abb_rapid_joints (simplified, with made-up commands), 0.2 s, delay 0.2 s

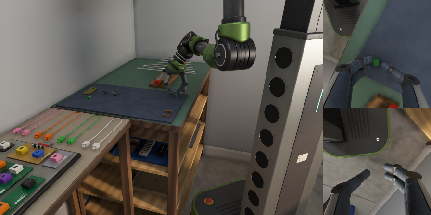R joints 0 -22 57 0 -69 0, 103 -221 554, 12 0 -99, 99 0 12, 30, tips 0 -24 146, 12 23 147, -12 23 147. L joints -6 -23 115 -40 -88 -95, 324 265 839, 0 0 -100, 20 98 0, 19, tips 0 19 146, 12 -18 146, -12 -18 147. Torso joints 705. Base. Camera -659 724 1260, 84 -33 -42, -37 -93 0
T_ROB_R: MoveAbsJ [0.2,-21.6,57.3,-0.2,-68.6,-0.3], v10, fine, tool0;
T_ROB_R: g_MoveTo 30.1;
T_ROB_R: Set_thumb [0.0,-23.9,145.5];
T_ROB_R: Set_index [11.5,23.3,146.9];
T_ROB_R: Set_middle [-11.5,23.3,146.9];
T_ROB_L: MoveAbsJ [-6.5,-23.0,115.1,-40.1,-88.4,-95.3], v10, fine, tool0;
T_ROB_L: g_MoveTo 19.4;
T_ROB_L: Set_thumb [0.0,18.8,145.5];
T_ROB_L: Set_index [11.5,-17.8,146.2];
T_ROB_L: Set_middle [-11.5,-17.7,146.5];
Set_torso [704.8];
Set_base [0.0,0.0,0.0];

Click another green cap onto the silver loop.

T_ROB_R: g_MoveTo 30.0;
T_ROB_R: Set_thumb [0.0,-24.4,146.2];
T_ROB_R: Set_index [11.5,23.2,146.9];
T_ROB_L: MoveAbsJ [-6.6,-22.8,112.8,-40.2,-86.8,-93.8], v50, fine, tool0;
T_ROB_L: g_MoveTo 19.5;
T_ROB_L: Set_thumb [0.0,18.8,145.3];
T_ROB_L: Set_index [11.5,-17.9,146.2];
T_ROB_L: Set_middle [-11.5,-17.3,146.5];
